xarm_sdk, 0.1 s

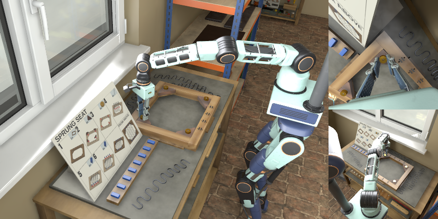R 646 322 82, 0 0 -100, 88 -47 0, 24. Base. Camera 125 1468 1070, 27 -75 -60, -93 -38 5
arm.set_servo_cartesian([646.1, 322.1, 82.2, -180.0, 0.1, 61.6])
arm.set_gripper_position(150)
base.move(0.0, 0.0, 0.0)

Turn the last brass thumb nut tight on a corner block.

arm.set_servo_cartesian([645.8, 322.8, 82.3, -180.0, 0.1, 61.4])
arm.set_gripper_position(121)
base.move(0.0, 0.1, 0.0)
